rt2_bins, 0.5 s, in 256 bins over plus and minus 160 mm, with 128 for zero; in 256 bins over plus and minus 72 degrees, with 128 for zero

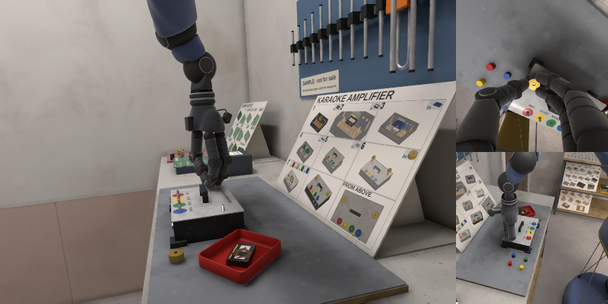R 679 15 84, 0 0 -100, 20 -98 0, 11, tips 0 -17 176, 15 16 178, -15 17 178. Base. Camera 419 -614 252, 45 88 -16, 88 -46 -7

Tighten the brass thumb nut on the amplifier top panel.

0 130 128 128 128 128 41 255 128 128 128 128 128 128 128 128 128 128 128 128
